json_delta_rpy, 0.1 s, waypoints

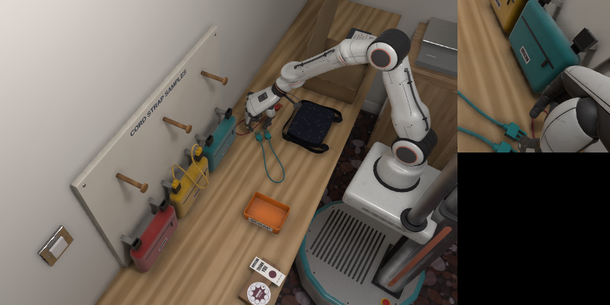R 635 59 63, 0 0 -100, 68 74 0, 21, tips 22 37 176, 22 97 178, 9 62 105, -14 57 93, -30 55 84. Camera 114 1022 1368, 34 -48 -81, -82 -57 0

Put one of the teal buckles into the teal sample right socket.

{"arm": {"position": {"x": -5.6, "y": 16.3, "z": -17.5}, "thumb": {"thumb_x": 0.0, "thumb_y": 0.1, "thumb_z": 0.0}, "index": {"index_x": -0.2, "index_y": -0.5, "index_z": -0.1}, "middle": {"middle_x": -0.9, "middle_y": 0.2, "middle_z": -0.4}, "ring": {"ring_x": -0.3, "ring_y": 0.3, "ring_z": -0.6}, "little": {"little_x": 0.4, "little_y": 0.6, "little_z": -0.9}}}
